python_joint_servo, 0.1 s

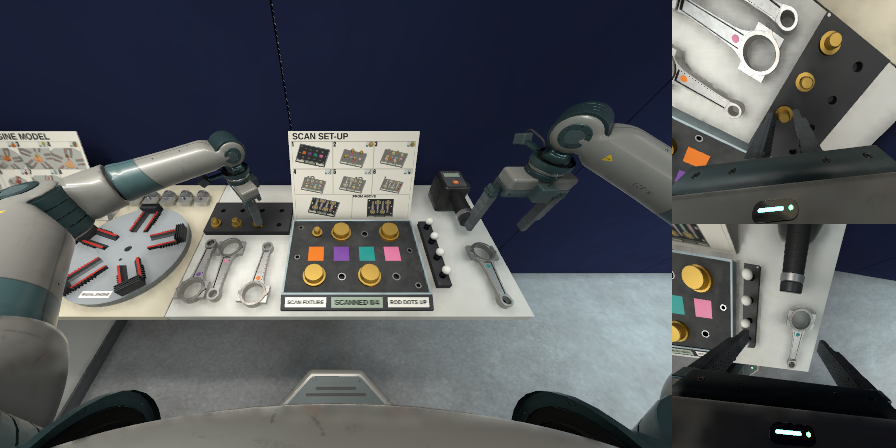R joints 63 67 -52 116 -94 105 -135, 505 -417 154, 0 0 -100, 0 -100 0, 128. L joints 75 44 -82 95 79 -88 1, 632 272 36, 0 0 -100, 77 64 0, 34. Torso joints 702. Base. Head 0 50. Camera 133 -1 603, 64 0 -77, 0 -100 0
right.servo_j([1.091, 1.171, -0.909, 2.029, -1.643, 1.839, -2.355])
right.gripper.move(0.128)
left.servo_j([1.304, 0.765, -1.435, 1.662, 1.373, -1.538, 0.013])
left.gripper.move(0.034)
torso.move(0.702)
base.move(0.000, 0.000, 0.000)
head.move(0.001, 0.871)

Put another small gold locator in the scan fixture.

left.servo_j([1.287, 0.763, -1.439, 1.655, 1.358, -1.520, 0.010])
head.move(-0.001, 0.872)
